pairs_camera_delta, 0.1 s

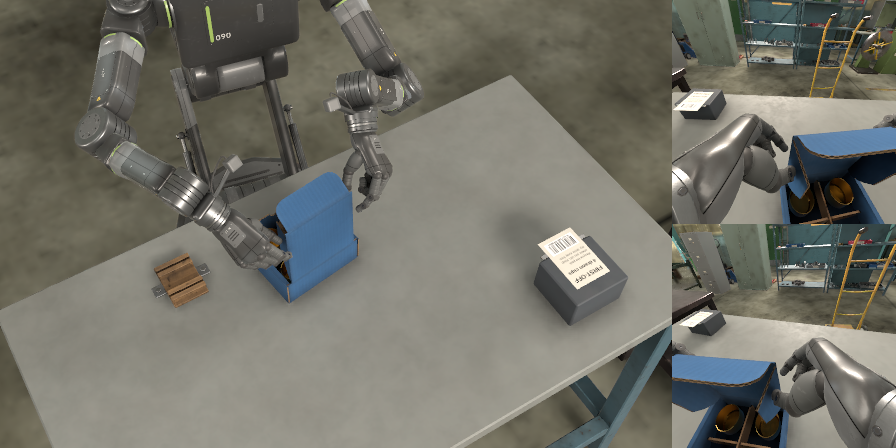R -103 44 1744, 57 21 80, 49 70 -53, 12, tips 14 28 124, 15 67 125, 7 43 73, -10 41 65, -22 39 59. L 34 -45 1811, -40 84 36, -74 -53 42, 12, tips 13 -28 124, 15 -66 125, 6 -44 74, -10 -41 66, -21 -39 59. Base. Camera 1634, -1 -58 -81

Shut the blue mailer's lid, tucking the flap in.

R: position x=+3 y=+0 z=+0 rotation rx=-1.0 ry=-4.7 rz=-4.7 grip=+3 thumb thumb_x=+2 thumb_y=-2 thumb_z=+0 index index_x=+0 index_y=+1 index_z=+0 middle middle_x=+0 middle_y=+0 middle_z=+1 ring ring_x=+0 ring_y=-1 ring_z=+1 little little_x=+0 little_y=+0 little_z=+0 | L: position x=+0 y=+2 z=-1 rotation rx=+1.0 ry=+4.3 rz=+4.7 grip=+3 thumb thumb_x=+3 thumb_y=+3 thumb_z=+1 index index_x=+0 index_y=+0 index_z=+0 middle middle_x=+0 middle_y=+0 middle_z=+0 ring ring_x=+0 ring_y=+0 ring_z=+0 little little_x=+0 little_y=+0 little_z=+0 | base forward=+0 left=+0 turn_left=+0.0
